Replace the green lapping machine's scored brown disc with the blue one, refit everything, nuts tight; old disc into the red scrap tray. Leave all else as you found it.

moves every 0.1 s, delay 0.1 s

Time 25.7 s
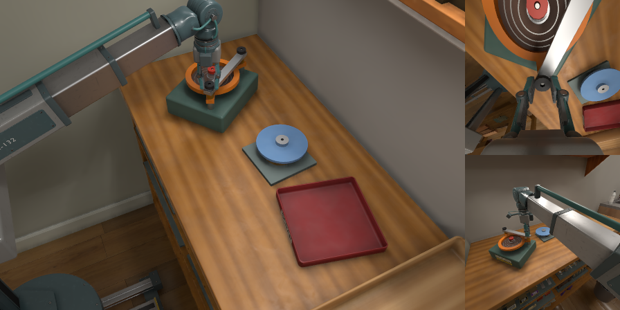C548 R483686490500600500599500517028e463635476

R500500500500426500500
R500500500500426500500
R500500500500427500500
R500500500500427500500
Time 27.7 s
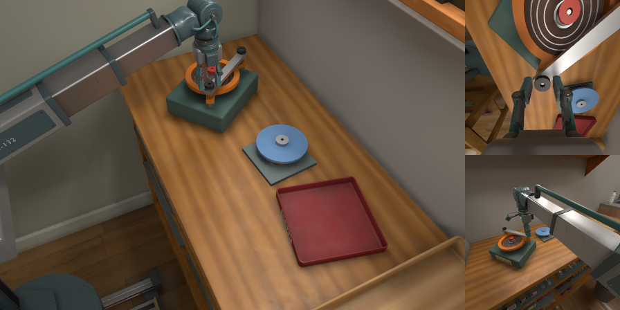C548 R483686490500600500597500524039e463635476

R500500500500574500500
R500500500500574500500
R500500500500573500500
R500500500500573500500
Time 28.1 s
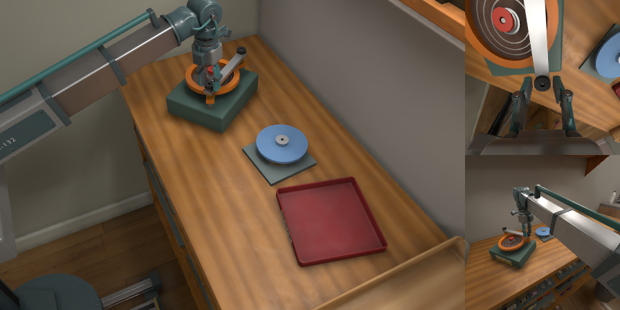C548 R483686490500600500579500439039e463635476

R500500500500573500500
R500500500500574500500
R500500500500574500500
R500500500501573500500
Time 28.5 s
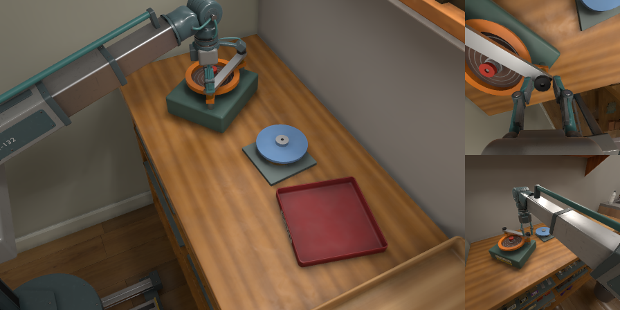C548 R483686490500600500502500400039e463635476

R500500500501573500500
R500500500500573500500
R500500500500574500500
R500500501500574500500
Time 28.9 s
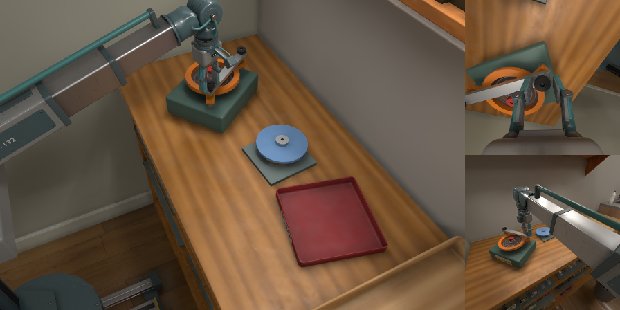C548 R483686490500600500423500436039e463635476

R500500500500573500500
R500500500500573500500
R500500500500573500500
R500500500501570500461
